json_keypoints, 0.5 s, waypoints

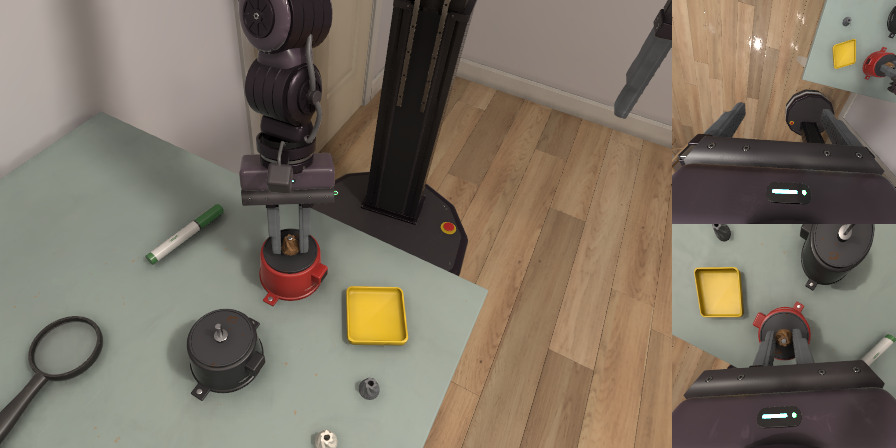R 585 -31 873, 25 12 -96, 43 -90 0, 25. L 522 325 1147, 0 0 -100, 0 -100 0, 110. Camera 938 141 1384, -61 -19 -77, -35 93 5
{"right": {"points": [554.8, -45.3, 988.7, 575.1, -10.6, 873.5, 594.5, -51.0, 873.5]}, "left": {"points": [522.1, 325.3, 1267.4, 521.7, 260.1, 1147.6, 521.9, 390.1, 1147.3]}}

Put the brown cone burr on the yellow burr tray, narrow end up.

{"right": {"points": [554.4, -45.5, 1020.5, 576.7, -14.4, 905.3, 592.5, -47.2, 905.3]}, "left": {"points": [522.1, 325.1, 1267.5, 521.8, 260.0, 1147.5, 522.0, 390.0, 1147.4]}}
